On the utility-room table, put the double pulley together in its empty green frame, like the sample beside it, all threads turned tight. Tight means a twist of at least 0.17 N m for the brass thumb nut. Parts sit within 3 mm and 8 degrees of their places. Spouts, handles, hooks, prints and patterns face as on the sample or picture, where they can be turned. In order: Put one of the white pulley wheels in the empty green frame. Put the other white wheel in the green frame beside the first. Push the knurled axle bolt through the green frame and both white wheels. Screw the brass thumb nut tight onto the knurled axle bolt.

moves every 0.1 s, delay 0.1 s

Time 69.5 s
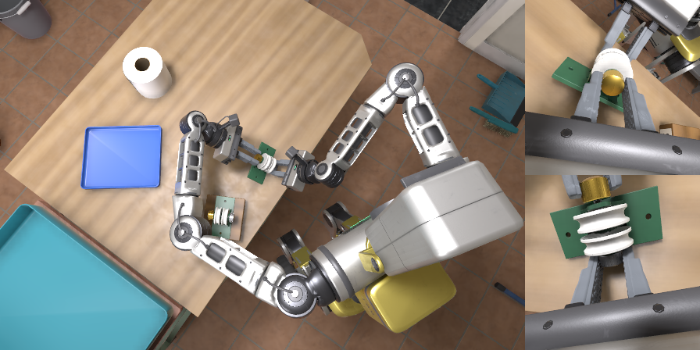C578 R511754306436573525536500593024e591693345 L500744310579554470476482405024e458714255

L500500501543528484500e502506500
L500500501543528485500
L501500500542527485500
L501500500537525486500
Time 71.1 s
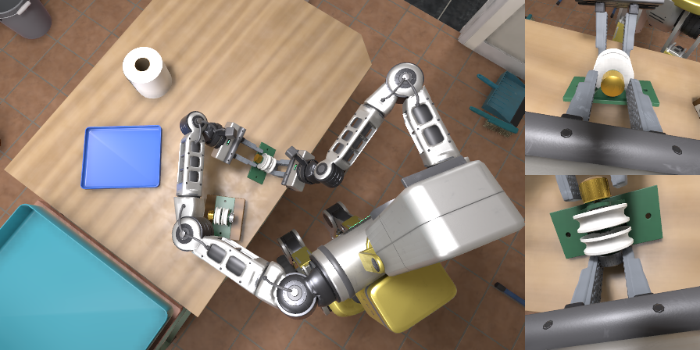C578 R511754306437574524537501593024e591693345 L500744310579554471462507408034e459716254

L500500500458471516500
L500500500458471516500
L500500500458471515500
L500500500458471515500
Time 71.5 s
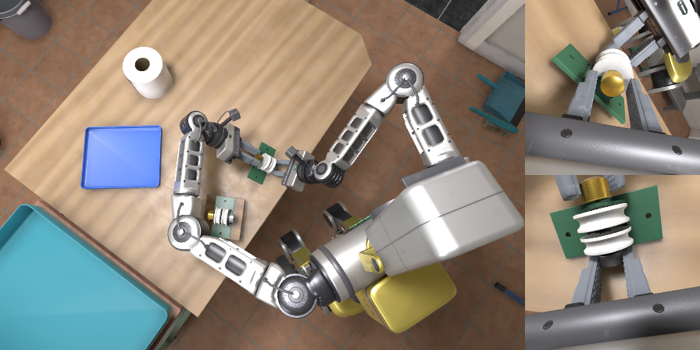C578 R511754306437574524537501593024e591693345 L500744310579554471508444418034e457711254

L500499500458471515500
L500500500457471515500
L500500500457471516500
L500500500458471516500
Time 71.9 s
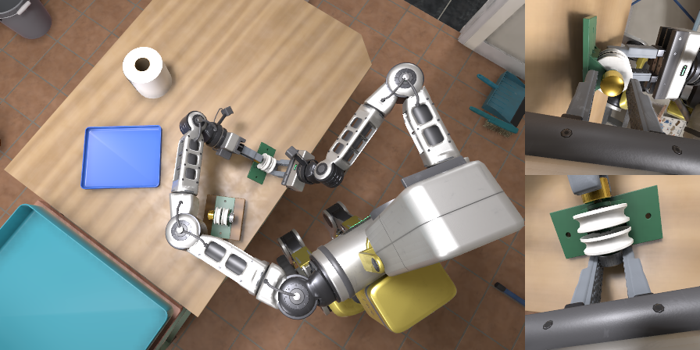C578 R511754306437574524537501593024e591693345 L500744310579554471550416480034e457707255

L500500500458471515500
L500500500458471515500e500486503
L500500500458472515500
L500499500458472516500
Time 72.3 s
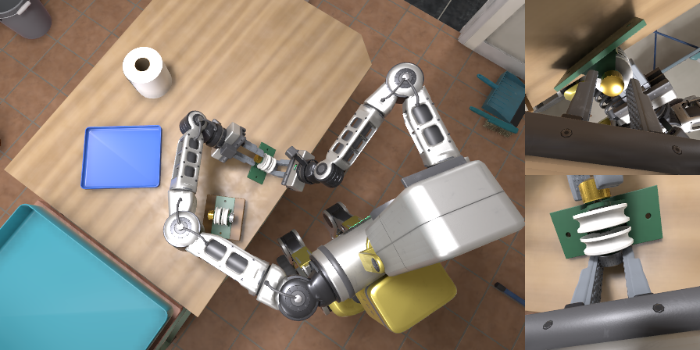C578 R511754306437574524537501593024e591693345 L500744310579554471560441553034e457702255

L500500500458471516500
L500500500458471515500
L500500500458471515500
L500500500458471516500
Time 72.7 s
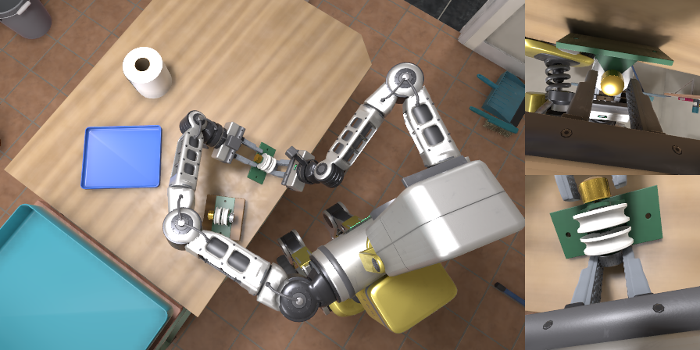C578 R511754306437574524537501593024e591693345 L500744310579554471533502594034e457697256

L500500500458472516500
L500500500458471515500e504485506
L500500500458471515500
L500499500458471515500
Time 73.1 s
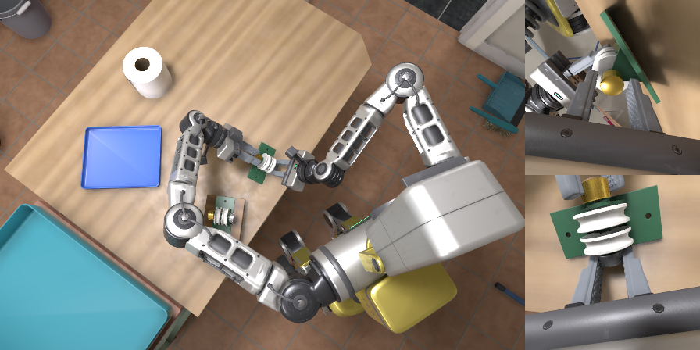C578 R511754306437573524537501593024e591693345 L500744311579554471485563576034e458691258

L500500500458471515500
L500500500458472515500
L500500500463475513500
L501500500470480511500
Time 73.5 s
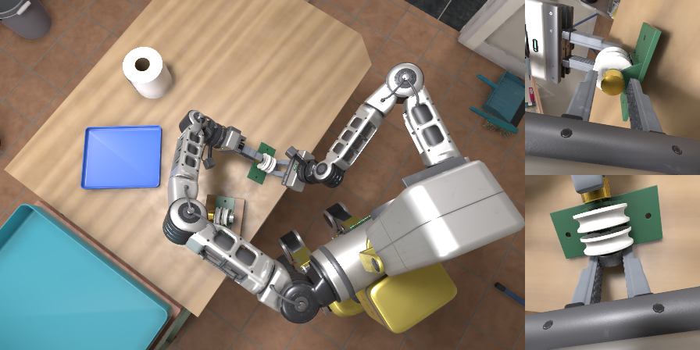C578 R511754306437574524537501593024e591693345 L500744311579554471447584513034e460686260

L500500500483488507500
L500500500494496502500
hold
hold
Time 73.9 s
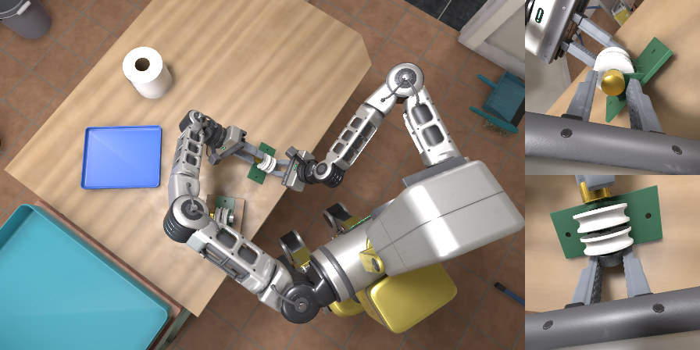C578 R511754306437574524537501593024e591693345 L500744310579554471441579486034e461684261

L500500500507505498466
L500500500515510495500
L500500500526518490500
L500500500537525487500
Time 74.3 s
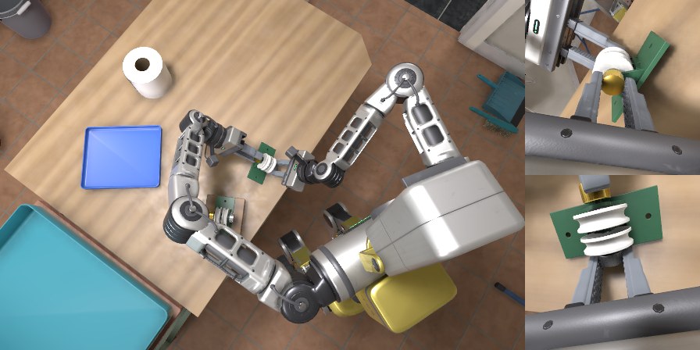C578 R511754306437573525537501593024e591693345 L500744311579554471445583505024e461685261

L500500500541528485500
L500500500542529485500
L500500500543528485500
L500501500543528485500e496509494
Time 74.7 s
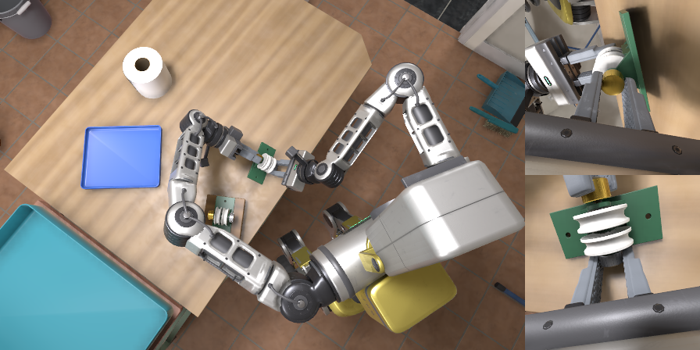C578 R511754306436573525537500593024e591693345 L500743310579554470481568571024e459690259

L500501500543528485500
L500501500543528485500
L500501501543528485500
L500501501543528485500
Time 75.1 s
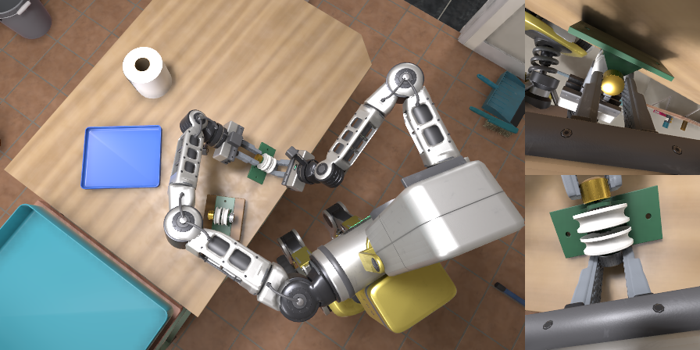C578 R512754306437573524536500593024e591693345 L500744310579554469530510595024e458695257

L500501501543527485500
L500500501543527484500
L500500501543528484500
L500500501543528484500
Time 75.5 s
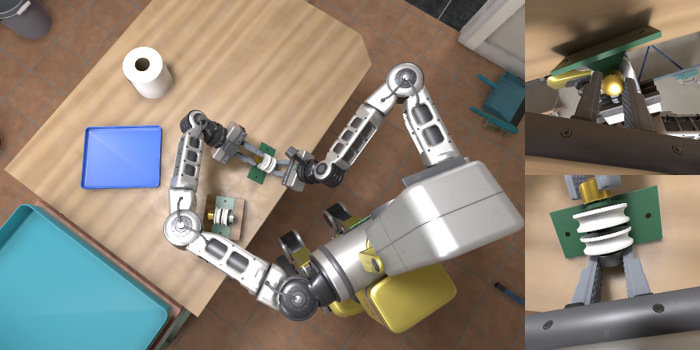C578 R512754306437574525537500593024e591693345 L500744310578554470560447559024e457701256

L501500501542528484500e500508498
L501500501542528484500
L501500501543528484500
L501500500543528484500
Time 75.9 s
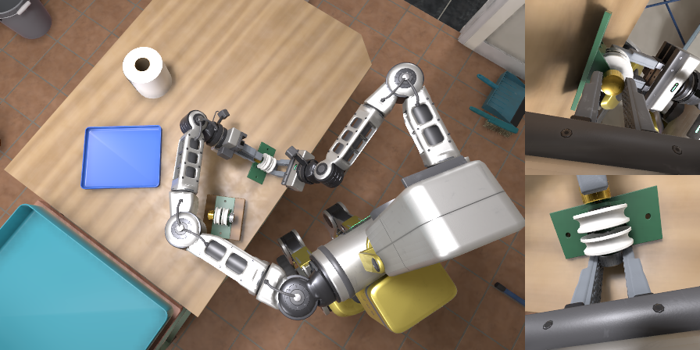C578 R511754306437573525537501593024e591693345 L500744310578554470553416487024e457705255

L501500500542528484500
L501500500542529484500
L501500500543529484500
L501500500543528485500
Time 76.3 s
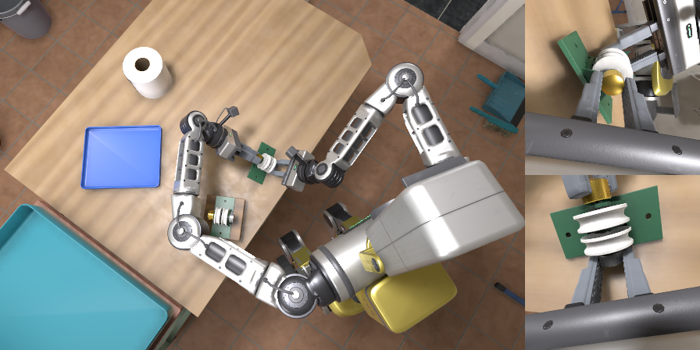C578 R511754306436573525537501593024e591693345 L500744310579554470513438423024e457710255

L501500500542528485500
L501500501543529485500
L501500501543529484500e502507500
L501500500542528484500
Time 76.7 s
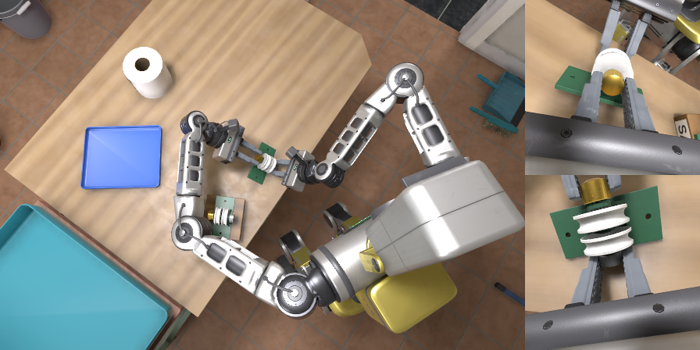C578 R512754306436573525537500593024e591693345 L500744310579554470465499406024e459715255

L500500500543528484500
L500500500542527485500
L501500500537524486500
L501500500530520489500
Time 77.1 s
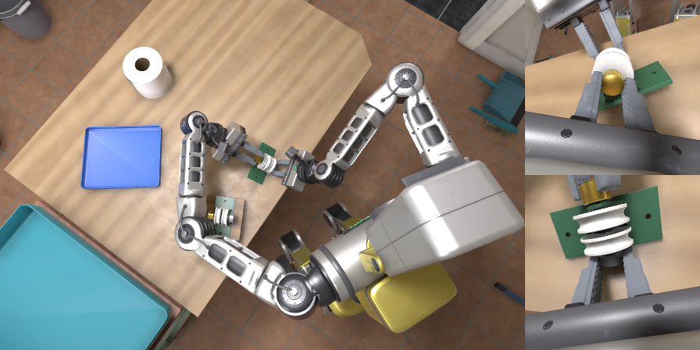C578 R511754306437573524536500593024e591693345 L500744310579554470439559447024e460719255

L500500500518512493500
hold
hold
hold
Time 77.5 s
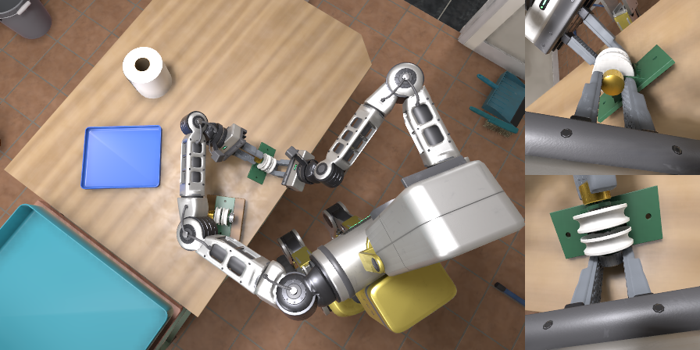C578 R511754306437574524536500593024e591693345 L500744310579554470439573471024e461721255

L501500500494495502511
L501500500486489505500
L500500500474482510500
L499500500463475513500
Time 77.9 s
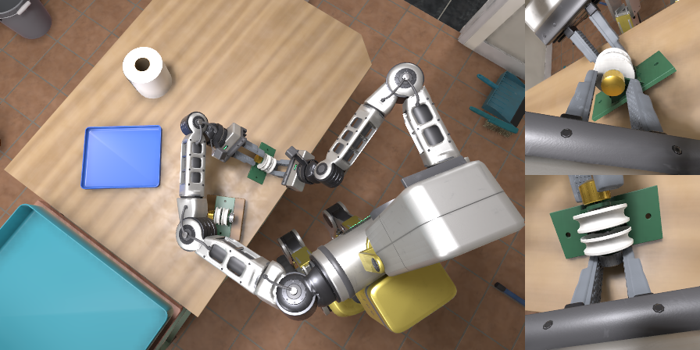C578 R511754306437574524537501593024e591693345 L501744310579554471439564453035e460720255

L500499500459471515500
L500500500458471516500e496489499
L500500500458471515500
L500500500458471515500
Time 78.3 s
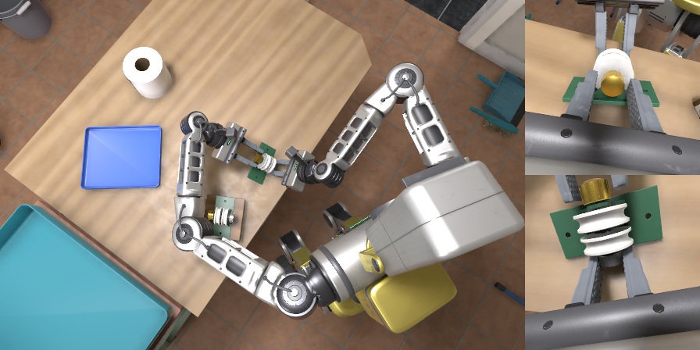C578 R511754306437574524537501593024e591693345 L501744310579554470461506408035e459716254

L500500500458471515500
L500500500458471516500
L500500500458471516500e497487501
L500500500458471515500
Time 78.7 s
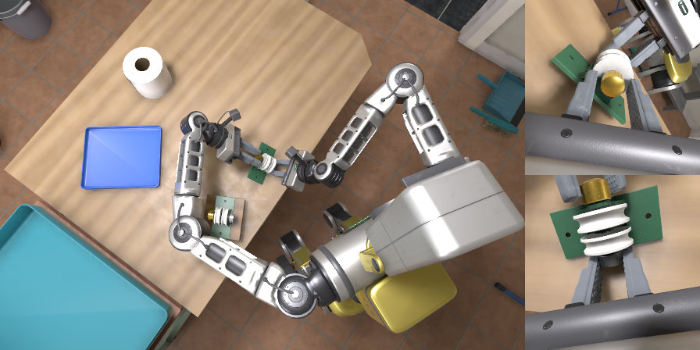C578 R511754306437574524537501593024e591693345 L501744310579554471508444418035e458712254

L500500500458471515500
L500500500458471515500
L500499500458471515500
L500500500457471515500
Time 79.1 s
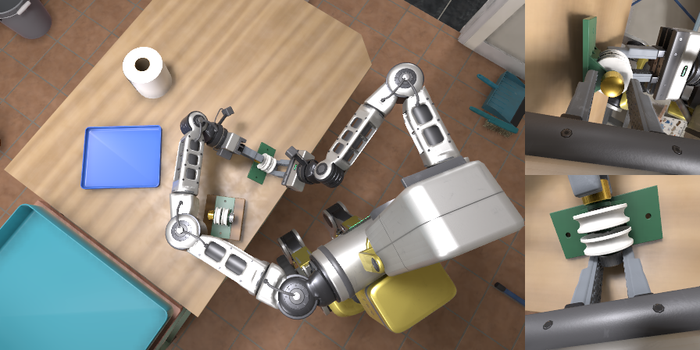C578 R511754306437574524537501593024e591693345 L501744310579554471550416479035e457708255

L500500500458471516500
L500500500458472516500e500485503
L500500500458472515500
L500500501458471515500
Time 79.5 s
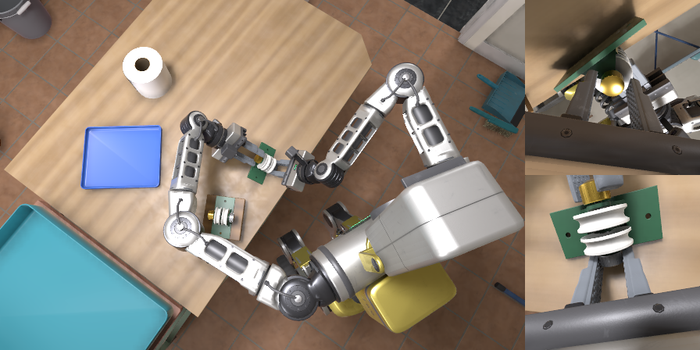C578 R511754306437574524537501593024e591693345 L501744310579554470561441553035e457702255

L500500500458471516500
L500499500458471516500
L500500500458471515500
L500500500457471515500
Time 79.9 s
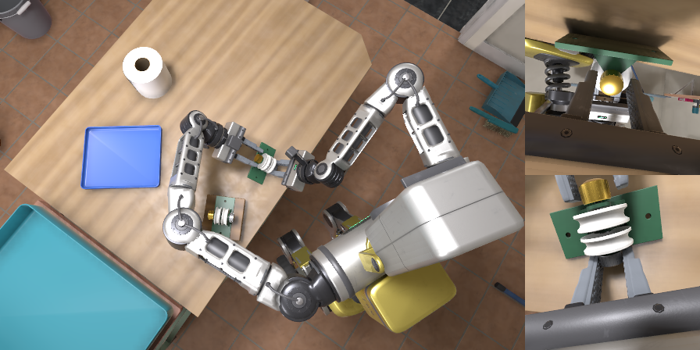C578 R511754306437574524537501593024e591693345 L501744310579554471533502594035e457697256

L500500500457471515500
L500500500458472516500
L500500500458472516500e505484506
L500500500458471515500
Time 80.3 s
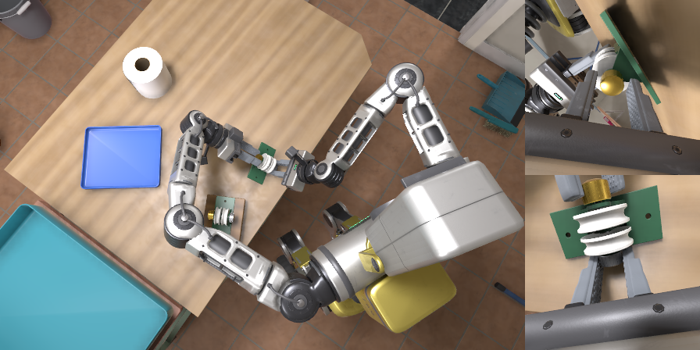C578 R511754306437574524537501593024e591693345 L501744310579554470486563576035e458692258

L500500500458471515500
L500500500459472515500
L500500500463475514500
L500500499470480511500
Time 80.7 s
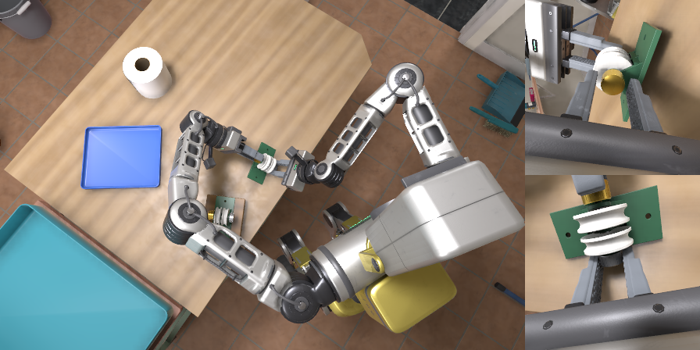C578 R511754306437574524537501593024e591693345 L500744310579554471447584513035e460686260

L500500500483488506500
L500500500494496502500
hold
hold
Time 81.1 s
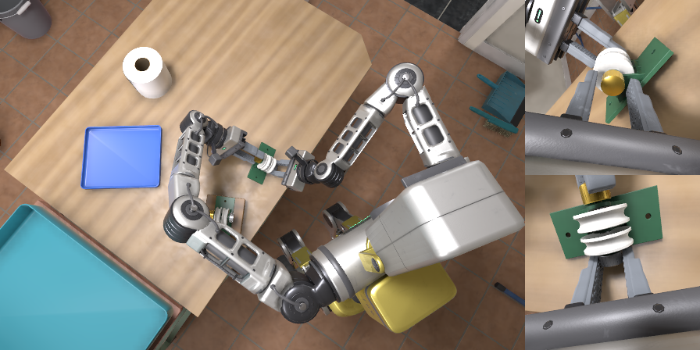C578 R511754306437574524537501593024e591693345 L500744310579554470441579486035e461684261

L500500500507504498465
L500500500515510495500
L500500500526518490500
L500500500537525486500
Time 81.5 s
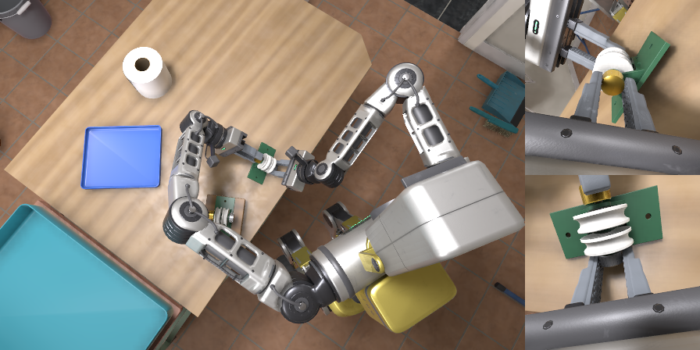C578 R511754306437573525537501593024e591693345 L500744310579554471445583505024e461685261

L500500500541528485500
L500500500542529485500
L500501500543529485500
L500501500543528485500e496509495
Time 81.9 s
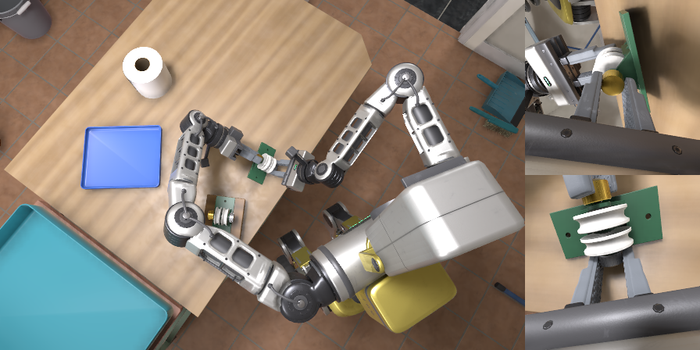C578 R511754306437573525537501593024e591693345 L501744310579553470481568571024e459691259

L500501500543528485500
L500501501543528485500
L500501501543528485500
L500501501543527485500
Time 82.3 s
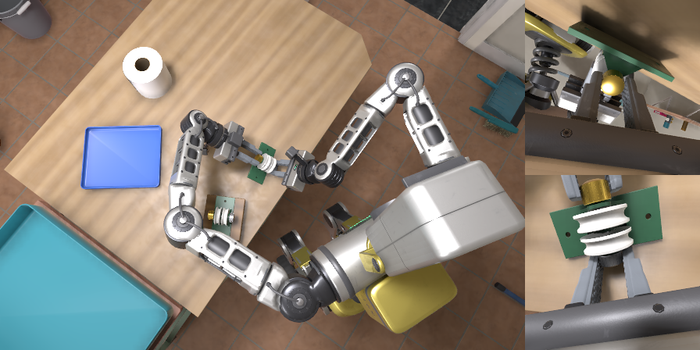C578 R512754306437573525536500593024e591693345 L501744310579553469530510595024e458696257

L500501501543527485500
L500500501543527484500
L501500501543528484500
L501500501543528484500
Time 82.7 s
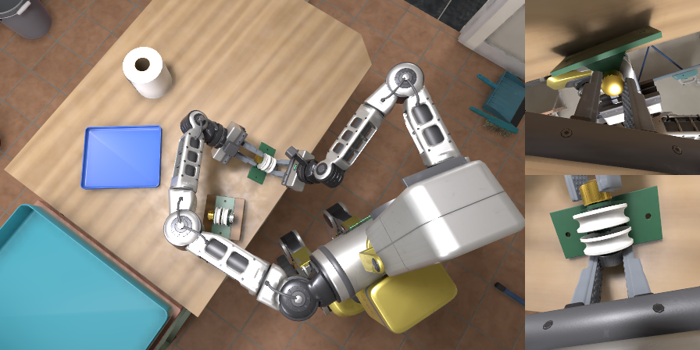C578 R511754306437574524536500593024e591693345 L500744310578554470560447560024e457701256

L501500501542528484500
L501500500542528484500e500509499
L501500500543528484500
L501500500541527485500
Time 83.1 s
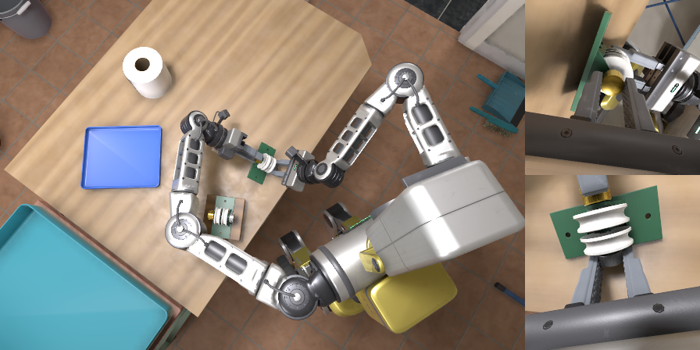C578 R512754306437573525537501593024e591693345 L500744310579554470553416487024e457706255

L501500501530521489500
L501500501520513493500
L501500500515510494500
L501500500514509495500
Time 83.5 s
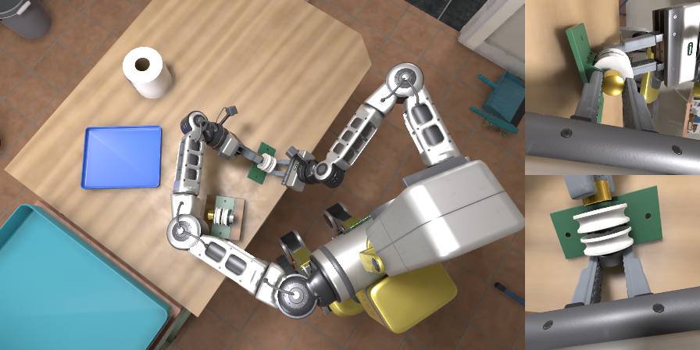C578 R512754306436573525537501593024e591693345 L501744310579554470530424442024e457709255

L501500500514509495500
L501500500516511494500
L501500500526517491500
L501500500537524487500
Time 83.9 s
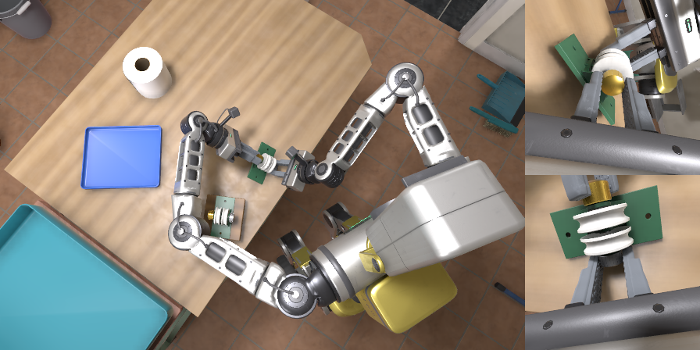C578 R512754306436573525537501593024e591693345 L501744310579554470511440421024e458711255

L501500500542528485500
L501500500543529485500
L501500501543528485500e501507500
L501500501542528484500
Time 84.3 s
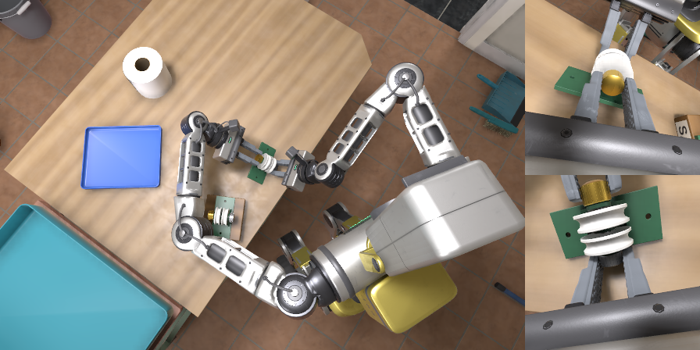C578 R512754306436573525536500593024e591693345 L501744310579554470465499406024e459715254

L501500500542528484500
L500500500542527485500
L501500500538525486500
L501500500531520489500
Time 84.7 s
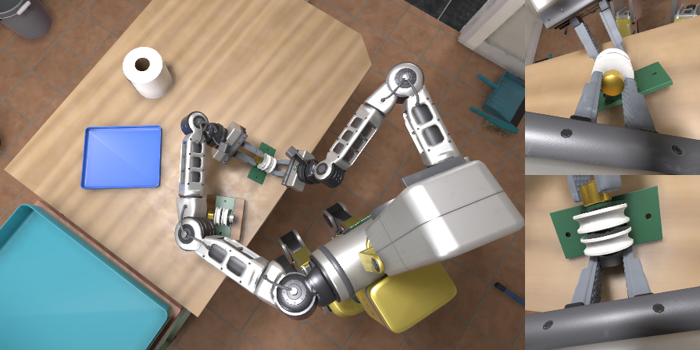C578 R512754306437573524536500593024e591693345 L501744310579554470439559447024e460719255

L501500500518511493500
hold
hold
L501500500500500500500
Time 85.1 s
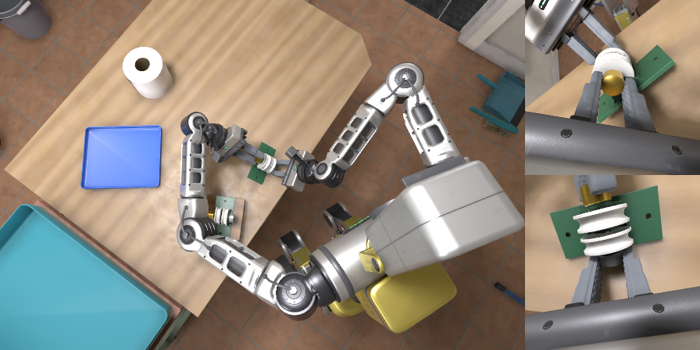C578 R512754306437574524536500593024e591693345 L501744310579554471439573471024e460721254

L501500500499499500510
L500500500494495502500
L500500500486490505500
L500500500473482510500
L500500500463474513500
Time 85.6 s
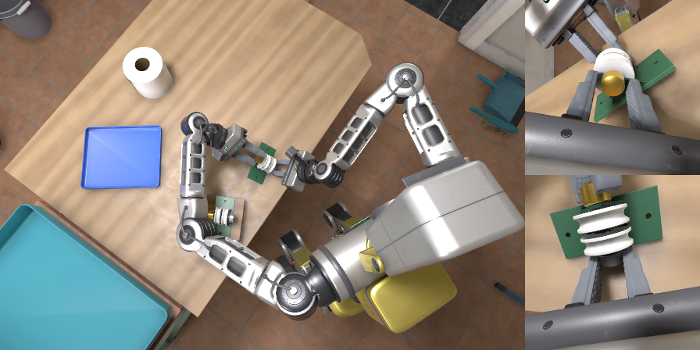C578 R511754306437574524537501593024e591693345 L501744310579554471438567459034e460720254

L500500500459471515500e495488499
L499500500457471516500
L500500500457471516500
L500500500457470515500
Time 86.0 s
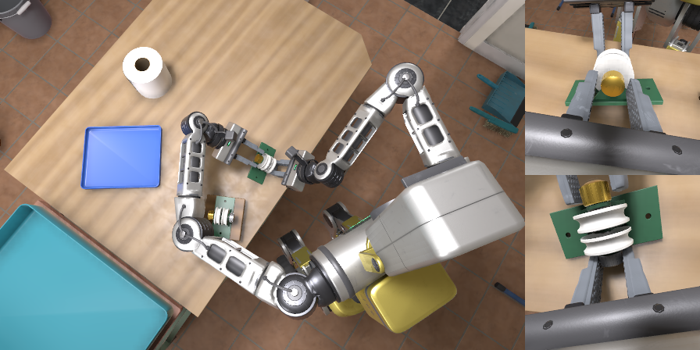C578 R511754306437574524537501593024e591693345 L501744310579554470457514411034e459716254

L500500500457470515500
L500500500457471516500
L500500500457471516500
L500500500458471516500
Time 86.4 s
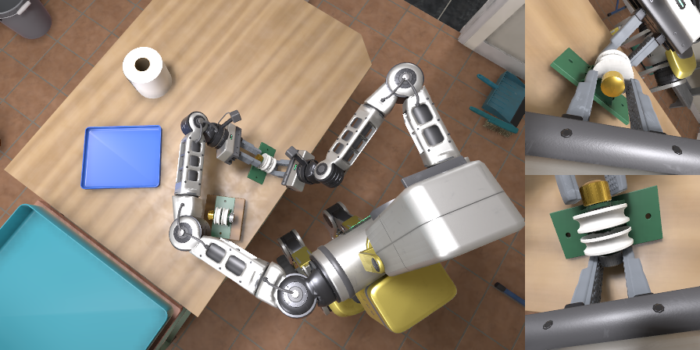C578 R511754306437574524537501593024e591693345 L501744310579554470503448415034e458712254

L499500500458471516500
L500499500457470516500e498487502
L500500500457470516500
L500500500458471515500
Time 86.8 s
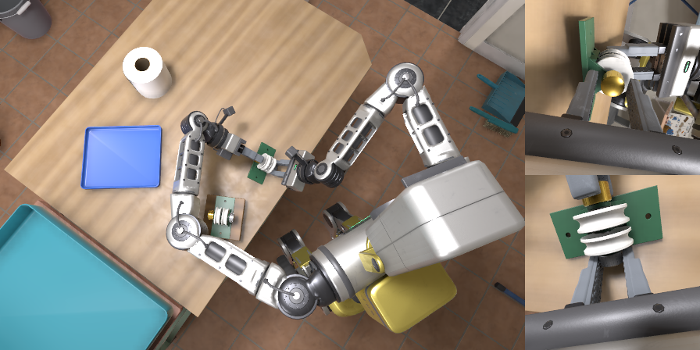C578 R511754306437574524537501593024e591693345 L501744310579554470548416473034e457708255

L500500500463474513500
L500500500470479511500
L500500500482488507500
hold
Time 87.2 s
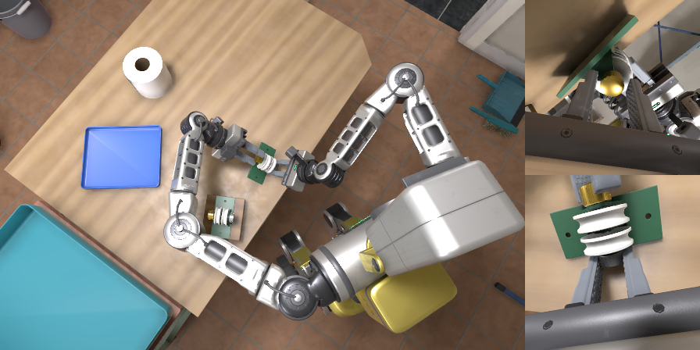C578 R511754306437574524537501593024e591693345 L501744310579554471561431539034e456704255

hold
hold
L500500500507505497466
L500500500515510494500
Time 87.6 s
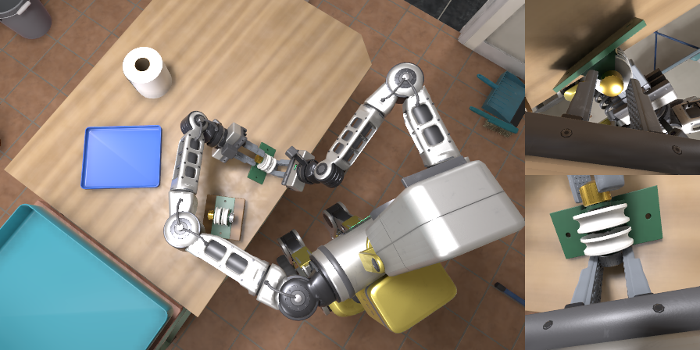C578 R511754306437574524537501593024e591693345 L501744310579554471561435545034e457703255

L501500500526518490500
L501500500537525487500e500507499
L500500500542529485500
L500500500543529484500
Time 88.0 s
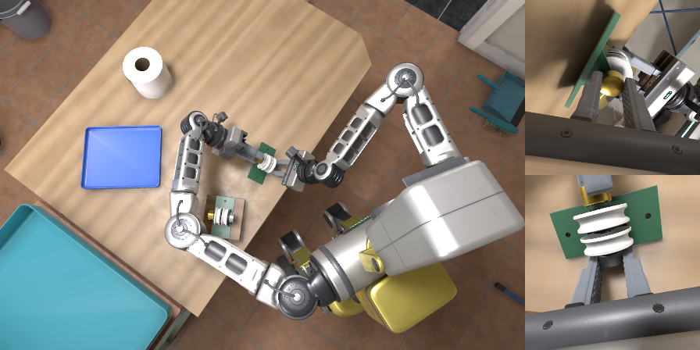C578 R512754306437573525537501593024e591693345 L501744310579554470557418501024e457706255

L500501500543529484500
L500501500544529485500
L500501500544529485500
L500501500543528485500
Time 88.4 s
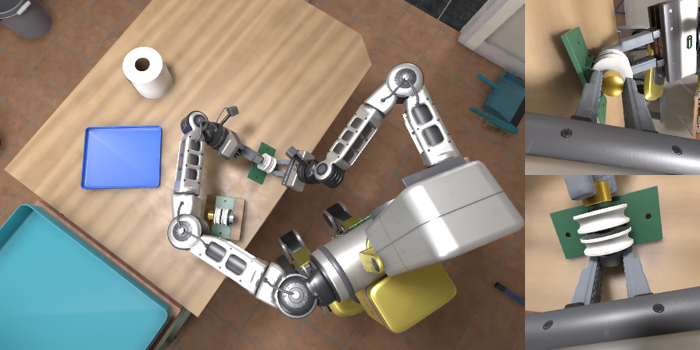C578 R511754306436573525536500593024e591693345 L501744310579553470520431430024e458711255

L500501500543528485500e501507498
L500501501544528485500
L500501501544528484500
L501501501544528484500
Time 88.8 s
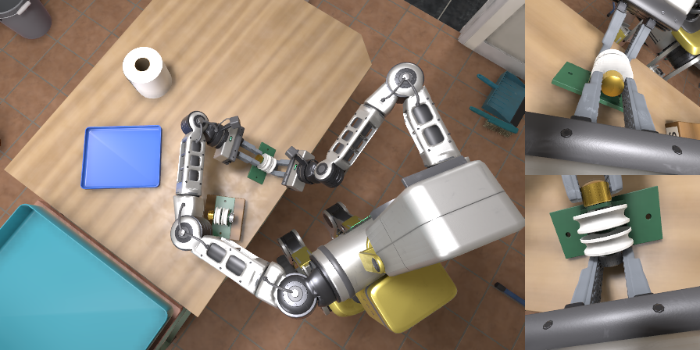C578 R512754306437573524536500593024e591693345 L501744310579554469471488405024e459715255

L501501501544528484500
L501500501542528484500
L501500501538525486500
L501500500531520488500
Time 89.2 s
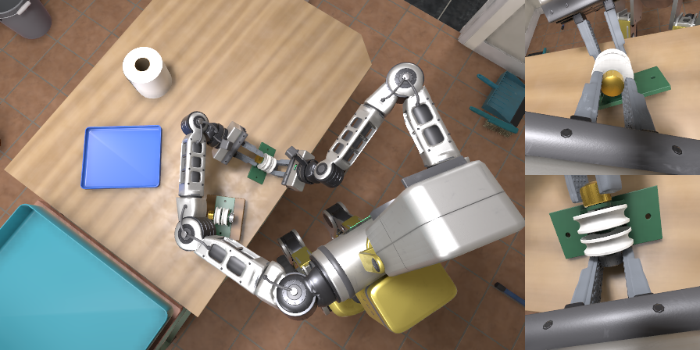C578 R512754306437574525537500593024e591693345 L501744310578554470440553440024e460719255

L501500500518511493500
hold
L501500501501500499500
hold
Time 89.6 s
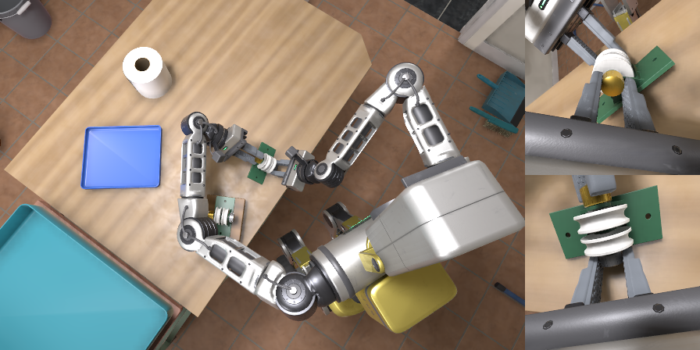C578 R512754306437574525537500593024e591693345 L501744310579554470438573470024e461721255

hold
L501500501494495502510
L501500501486490505500
L500500500475482509500
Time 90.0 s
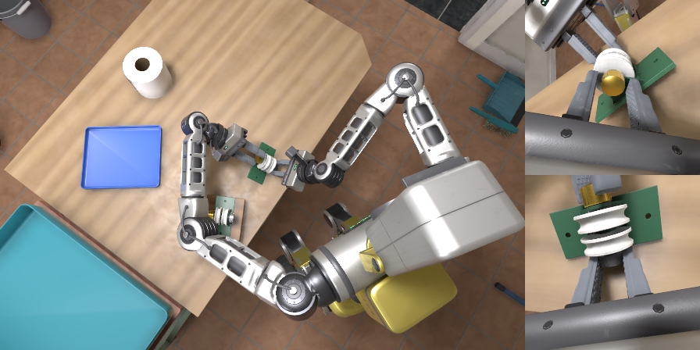C578 R512754306437574524537501593024e591693345 L501744310579554470438570463034e461721255

L500500499464475513500e495490498
L500500499460472515500
L499500500459472515500
L500500500459472515500
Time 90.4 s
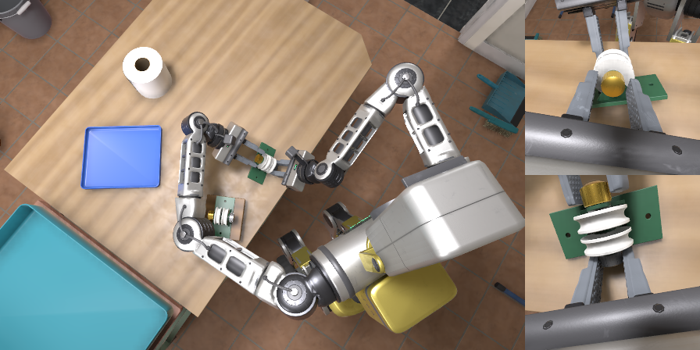C578 R512754306437573524537501593024e591693345 L501744310579554471452525416034e459717254

L500500500459472515500
L500500500459472515500
L500500500459471515500
L500500500459471515500
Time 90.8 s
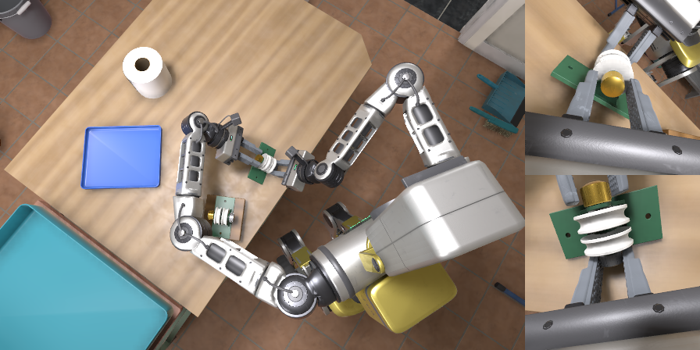C578 R512754306437574524537501593024e591693345 L501744310579554470493460409034e458714254

L499500500459472515500
L499500500459472515500e498487503
L500500500459472515500
L499500500464475514500
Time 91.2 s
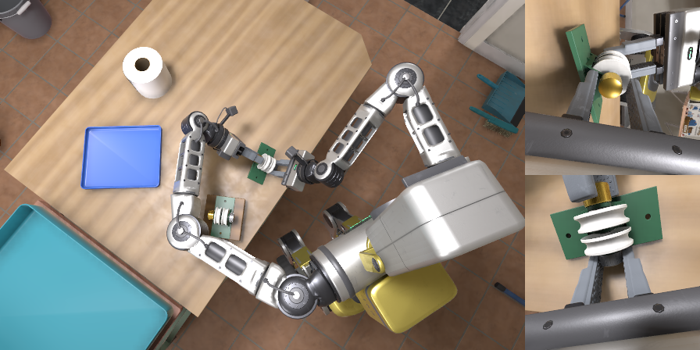C578 R511754306437573524536501593024e591693345 L501744310579554471538419455034e457709254

L500500500471480511500
L500500500483489506500
L500500500494496502500
hold
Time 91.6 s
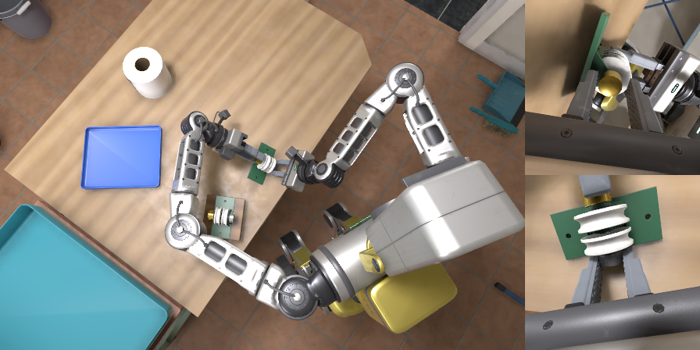C578 R511754306436573524537501593024e591693345 L501744310579554471556417497034e457706255

hold
L500500500506505498466
L500500500514510495500
L500500500526518490500
